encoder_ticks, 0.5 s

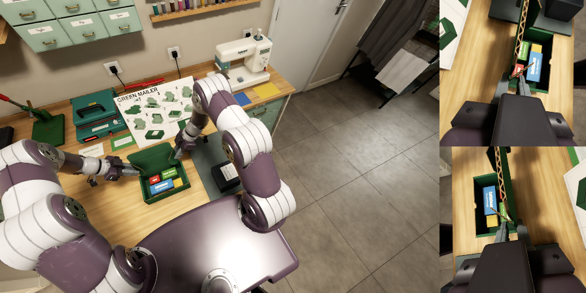R joints -4 48 23 87 67 42 -145, 472 -20 141, -1 62 -79, 100 1 -1, 22. L joints 17 45 32 75 48 52 -146, 472 179 142, 0 -62 -79, -100 -1 1, 22. Torso joints 789. Base. Camera 6 -29 871, 48 -23 -84, -43 -90 0
1999,2598,2308,3035,2807,2526,400,22,2243,2563,2417,2902,2598,2638,392,22,789,0,0,2048

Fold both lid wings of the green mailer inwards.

1999,2599,2306,3033,2804,2527,405,0,2242,2567,2413,2897,2594,2642,400,5,789,0,0,2048
